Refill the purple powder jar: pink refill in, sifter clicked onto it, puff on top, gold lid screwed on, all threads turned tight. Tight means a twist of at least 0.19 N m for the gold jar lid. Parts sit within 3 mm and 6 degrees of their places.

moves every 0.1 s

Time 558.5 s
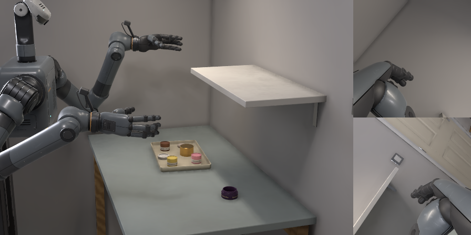C516 R471608632573502568568513428096t517487622i529606624m506607625r482607621e342647607 L492574778582511443442504418096t517513622i529394624m506393625r482393621e399649805

hold
Rm500498500
Rm500481499r501490501
Rm500456486r504458495
Ri500499500m500444464r505437468
Rm500458457r504448448
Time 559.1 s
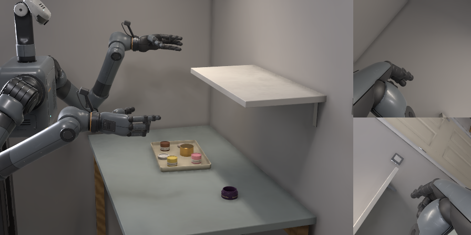C516 R471608632573502568568513428076t517487622i529605624m506554601r487552604e342647607 L492574778582511443442504418096t517513622i529394624m506393625r482393621e399649805

Rm500481468r501476454
Rr500496476
Rm500498494r500500492
Ri500499501m500500496
R501498501505499499500t500506502i499489502
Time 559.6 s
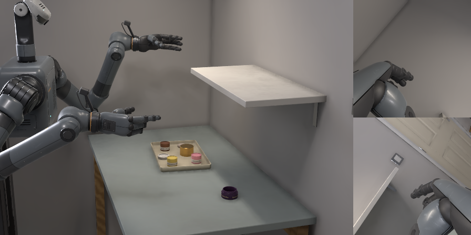C516 R471608632573502568568513428071t517487622i529605624m506543577r487540567e342647607 L492574778582511443442504418096t517513622i529394624m506393625r482393621e399649805

R502494503513498498500t500511502i498484502
R503490504523496497500t500512501i499486500
R504487504532495496500t500512500i499490499
R505485503539494495500t500510500i499491500
R505484502544492495500t500511500i500495500
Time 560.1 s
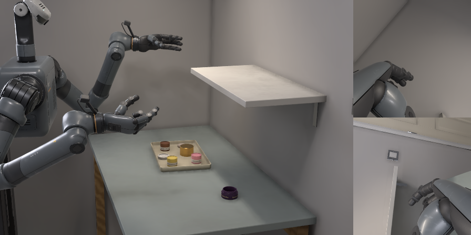C516 R473601634566464566575539446045t517503624i527585625m506544575r487540567e347655614 L492574778582511443442504418096t517513622i529394624m506393625r482393621e399649805

R507486500547491496500t500505500i500496500
R508488497547491497500t500504500
R508492495547490498500t500503500
R509495494547489499500t500504500i500494500m500500499r500500499e519518533
R511498493547489499500t501517498i499481497m500500497r500500497e516512523
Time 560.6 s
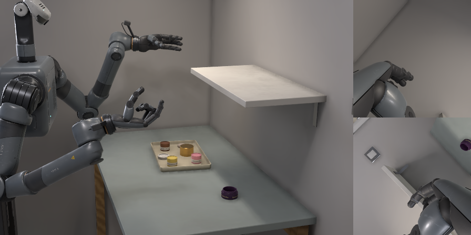C516 R477593630554417514582556516033t517512624i526578625m506544575r487540567e357666630 L492574778582511443443504418096t517513622i529394624m506393625r482393621e399649805

R513502493547489500500t500501500i500498500m500499500r500500499e511505510
R514507493546488501500t500497500i501507500m500500501r500500501e511504509
R515510495546488501500e512505510
R518513497547488502500e511503505
R519516500547487503500e511500497
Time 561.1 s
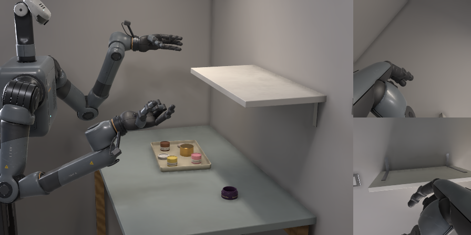C516 R486599625559433455570516569034t517512624i527581624m506544575r487540567e364669635 L492574778582511443443504418096t517513622i529394624m506393625r482393621e399649805

R520520503546487504500
R521523505546487504500
R523525509546487505500
R524527515546487506500
R523529520546487507500
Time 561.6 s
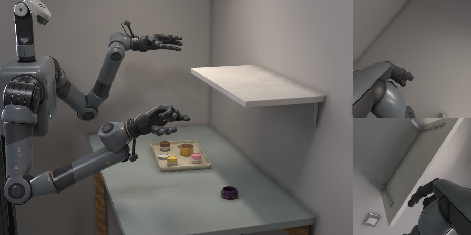C516 R498613629575484436554461574034t517512624i527581624m506544575r487540567e371669635 L492574778582511443443504418096t517513622i529394624m506393625r482393621e399649805

R523531524546487508500e516503512
R522531529546488509500e517501506
R522531534546489511500e518499502
R520531539544490513500e518498499
R518531542543490514500e518499503
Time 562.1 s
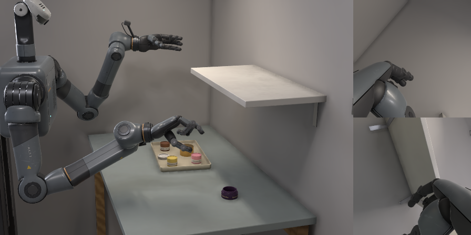C516 R511632647583545468554422531034t517512624i527581624m506544575r487540567e381670638 L492574778582511443443504418096t517513622i529394624m506393625r482393621e399649805

R515529545541491515500e518499503
R512527547539492516500e518497500
R509526548536493517500e518497502
R507525550534494518500e518497503
R504524552533495520500e519496502
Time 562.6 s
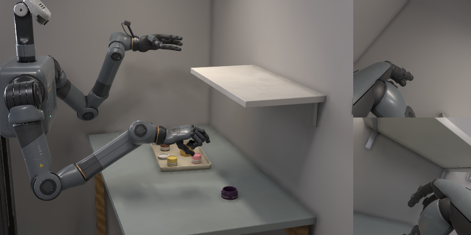C516 R517650678562573529578440482034t517512624i527581624m506544575r487540567e391669641 L492574778582511443443504418096t517513622i529394624m506393625r482393621e399649805

R501523552531495522500e519495503
R497522552529495523500e519495503
R494521553526496524500e519495506
R492518549522497523500e518495505
R491515542518498521500e515495506
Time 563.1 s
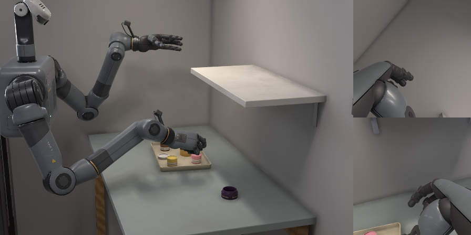C516 R513661708527568568595492470034t517512624i527581624m506544575r487540567e401666643 L492574778582511443443504418096t517513622i529394624m506393625r482393621e399649805

R492512531513499517500e512496505
R494508522508499512500e510496500
R496504512504500507500e508496496
R498501504
hold
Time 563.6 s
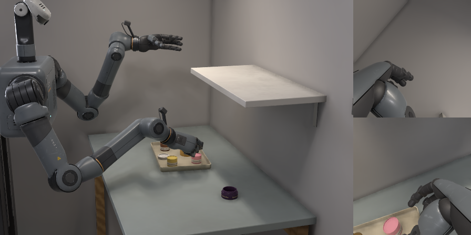C516 R510664717517563576595510471034t517512624i527581624m506544575r487540567e405664644 L492574778582511443442504418096t517513622i529394624m506393625r482393621e399649805

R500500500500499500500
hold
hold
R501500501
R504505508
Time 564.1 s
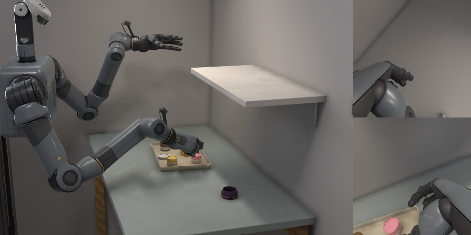C516 R510664717516563576595510472034t517512624i527581624m506544575r487540567e406664644 L492574778582511443442504418096t517513622i529394624m506393625r482393621e399649805

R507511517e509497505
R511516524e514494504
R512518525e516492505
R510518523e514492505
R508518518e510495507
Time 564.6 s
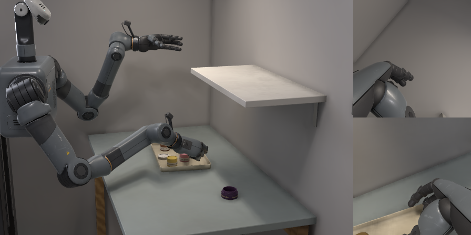C516 R516674730516563576595510472034t517512624i527581624m506544575r487540567e413661647 L492574778582511443443504418096t517513622i529394624m506393625r482393621e399649805

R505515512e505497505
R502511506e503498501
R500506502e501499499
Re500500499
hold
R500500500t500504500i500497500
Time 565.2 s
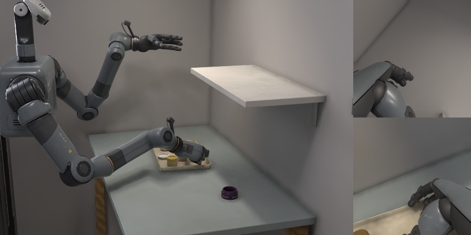C516 R517678732516563576595510472034t517512624i527581624m506544575r487540567e414660648 L492574778582511443442504418096t517513622i529394624m506393625r482393621e399649805

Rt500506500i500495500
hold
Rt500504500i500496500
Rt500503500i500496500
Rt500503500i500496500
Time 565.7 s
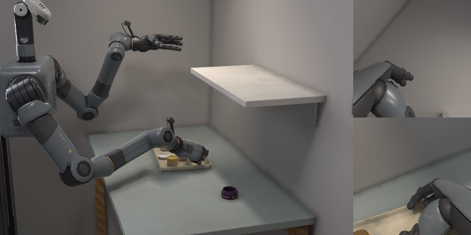C516 R517678732516563576595510472025t517518624i526575624m506544575r487540567e414660648 L492574778582511443442504418096t517513622i529394624m506393625r482393621e399649805

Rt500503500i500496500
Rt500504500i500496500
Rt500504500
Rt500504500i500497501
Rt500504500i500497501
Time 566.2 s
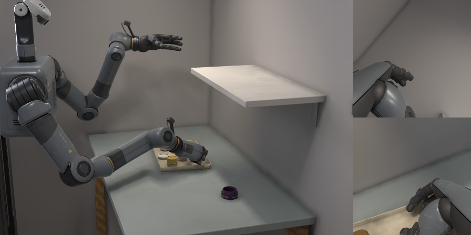C516 R517678732516563576595510472017t517524624i526569625m506544575r487540567e414660648 L492574778582511443442504418096t517513622i529394624m506393625r482393621e399649805

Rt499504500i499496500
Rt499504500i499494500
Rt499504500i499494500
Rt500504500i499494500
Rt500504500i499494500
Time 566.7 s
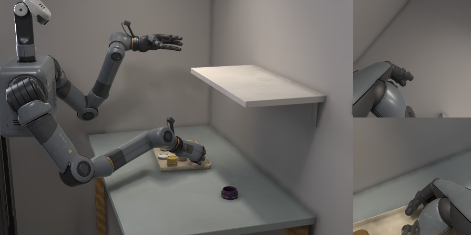C516 R517678732516563576595510472006t517530624i525561625m506544575r487540567e414660648 L492574778582511443442504418096t517513622i529394624m506393625r482393621e399649805

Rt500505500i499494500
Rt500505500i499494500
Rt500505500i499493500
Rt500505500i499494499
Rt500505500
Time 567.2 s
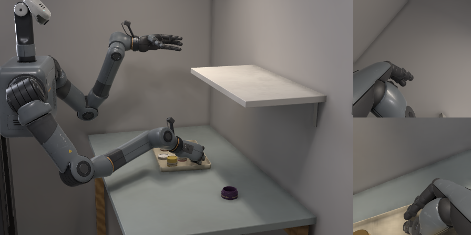C516 R517678732516563576595510472000t517537624i524551625m506544575r487540567e414660648 L492574778582511443442504418096t517513622i529394624m506393625r482393621e399649805

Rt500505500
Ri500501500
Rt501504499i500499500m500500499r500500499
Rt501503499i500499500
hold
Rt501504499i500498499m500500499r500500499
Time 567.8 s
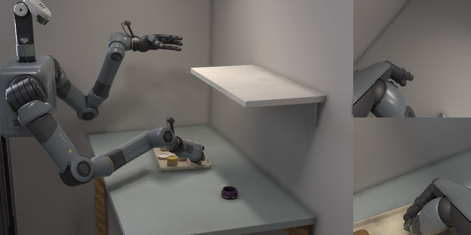C516 R517678732516563576595510472000t516539624i524550625m506544574r487540566e414660648 L492574778582511443442504418096t517513622i529394624m506393625r482393621e399649805

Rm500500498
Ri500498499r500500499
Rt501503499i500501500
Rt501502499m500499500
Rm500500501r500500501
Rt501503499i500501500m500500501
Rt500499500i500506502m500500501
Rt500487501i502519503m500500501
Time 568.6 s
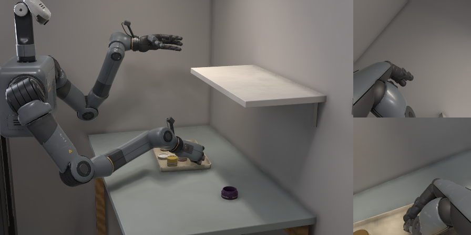C516 R517678732516563576595510472000t516537624i524549624m506544574r487540566e414660648 L492574778582511443442504418096t517513622i529394624m506393625r482393621e399649805

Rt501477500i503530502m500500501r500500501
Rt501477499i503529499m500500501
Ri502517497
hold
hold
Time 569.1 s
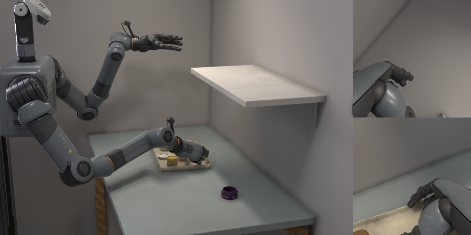C516 R517678732516563576595510472033t517513623i527580625m506544575r487540567e414660648 L492574778582511443442504418096t517513622i529394624m506393625r482393621e399649805

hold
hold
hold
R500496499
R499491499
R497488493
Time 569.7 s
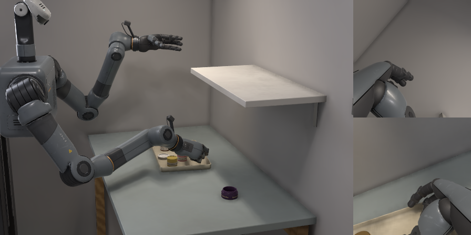C516 R517676732516563576595510472034t517512623i527581625m506544575r487540567e415660648 L492574778582511443442504418096t517513622i529394624m506393625r482393621e399649805

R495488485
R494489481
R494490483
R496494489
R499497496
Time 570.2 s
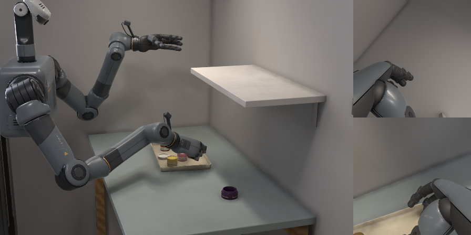C516 R514671724516563576595510471034t517512623i527581625m506544575r487540567e412660641 L492574778581511443442504418096t517513622i529394624m506393625r482393621e399649805

hold
hold
R497501504501497500500
R493503509503494500500
R490504514504490500500
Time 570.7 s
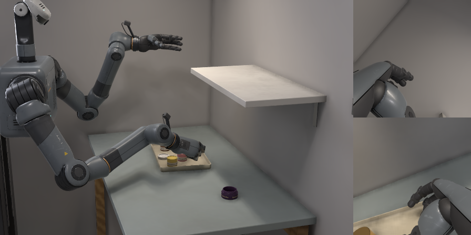C516 R513671726513561578596511476034t517512623i527581625m506544575r487540567e412660640 L492574778582511443442504418096t517513622i529394624m506393625r482393621e399649805

R488505518505486500500
R487505520505485500500e509492489
R487506519505486500500
R489508516504488500500
R491509513503491500500
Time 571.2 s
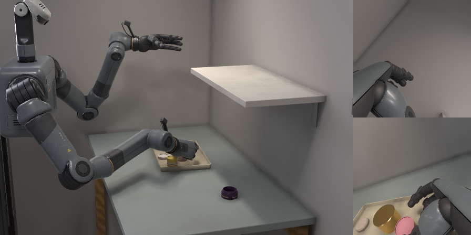C516 R506674736492554584599512502034t517512623i527581625m506544575r487540567e416657637 L492574778582511443442504418096t517513622i529394624m506393625r482393621e399649805

R495511509502495500500
R498510505
R499505502
hold
R500500500
Rt500506500i500495500
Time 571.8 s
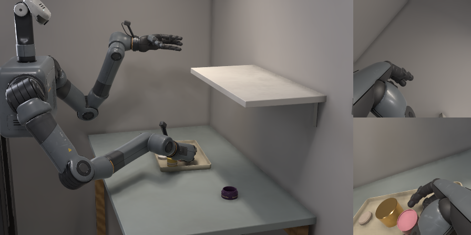C516 R504678739489553584599511506034t517512623i527581625m506544575r487540567e416657637 L492574778582511443442504418096t517513622i529394624m506393625r482393621e399649805

hold
Ri500495500
Rt500504500i500495500
Ri500495500
Rt500503500i500495500
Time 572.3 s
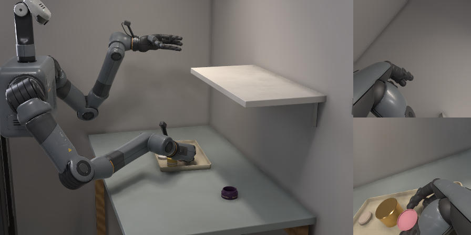C516 R504678739489553584599511506023t517518623i526573625m506544575r487540567e416657637 L492574778582511443442504418096t517513622i529394624m506393625r482393621e399649805

Rt500499500i500499500
Rt500503500i500497499r500500499
Rt500506500i499494499m500500497r500500497
hold
Rt500507499i499494499m500500497r500500497
Rt501507499i500493499m500500497r500500497
Rm500500497r500500497
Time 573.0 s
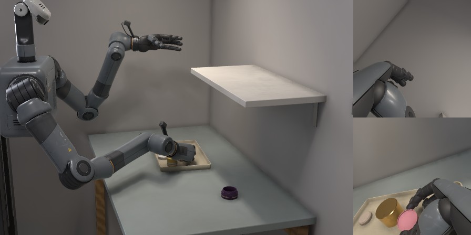C516 R504678739489553584599511506022t517519624i526571625m506544570r487540562e416657637 L492574778582511443442504418096t517513622i529394624m506393625r482393621e399649805

Rt501507499m500500497r500500497
hold
R501495498m500500497r500501498
R503487495500501500500
R509484485500503500500
R518488471500506500500m500501498r500501499
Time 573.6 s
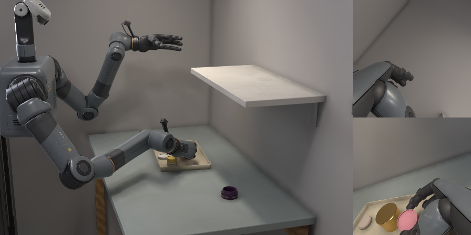C516 R506674736490553584599511504022t516520624i526571625m506544566r487541559e417656636 L492574778582511443442504418096t517513622i529394624m506393625r482393621e399649805

R524493460500508500500
R527495457500508500500
R527495457500508500500
R527494457500508500500
R527494456500509500500
